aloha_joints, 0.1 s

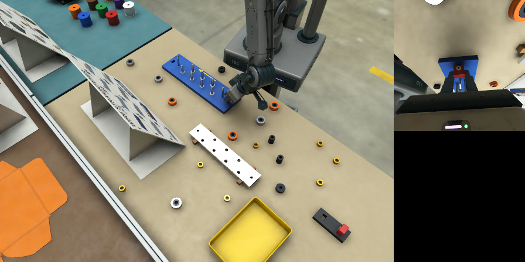R joints 3 26 27 128 -42 58 -21, 396 25 49, -13 -48 -87, 97 -24 -1, 25. Torso joints 505. Base. Camera 1035 323 883, -45 -32 -83, -53 85 -4
[0.060, 0.446, 0.475, 2.226, -0.729, 1.019, -0.368, 0.23, 0.505, 0.000, 0.000, 0.000]

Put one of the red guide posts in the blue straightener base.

[0.077, 0.462, 0.495, 2.229, -0.747, 1.015, -0.348, 0.00, 0.505, 0.000, 0.000, 0.000]
